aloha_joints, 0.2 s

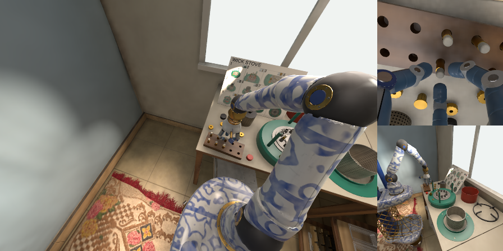R joints 9 28 29 120 -22 38 -31, 430 100 866, 0 -1 -100, 41 91 -1, 23, tips 0 -20 147, 17 10 147, -17 10 147. Torso joints 499. Base. Camera -5 173 1519, 55 18 -81, 32 -95 0
[0.158, 0.482, 0.501, 2.089, -0.385, 0.666, -0.540, 0.16, 0.000, -0.020, 0.147, 0.017, 0.010, 0.147, -0.017, 0.010, 0.147, 0.499, 0.000, 0.000, 0.000]

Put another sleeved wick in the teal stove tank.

[0.145, 0.511, 0.483, 2.095, -0.403, 0.629, -0.526, 0.10, 0.000, -0.015, 0.147, 0.012, 0.007, 0.147, -0.012, 0.007, 0.147, 0.499, 0.000, 0.000, 0.000]
